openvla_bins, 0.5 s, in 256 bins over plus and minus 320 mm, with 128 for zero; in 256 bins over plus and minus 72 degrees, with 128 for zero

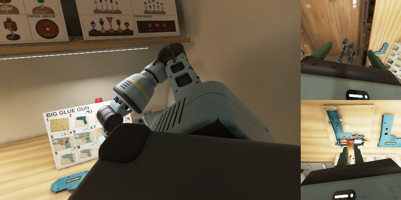R -137 235 543, 0 83 56, -84 30 -45, 19. L -474 295 -28, 0 83 56, -8 -55 83, 110. Base. Head -70 34. Camera 659, 0 -83 -55

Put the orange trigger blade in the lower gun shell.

138 165 143 128 128 127 30 128 128 128 128 128 128 255 128 128 128 128 128
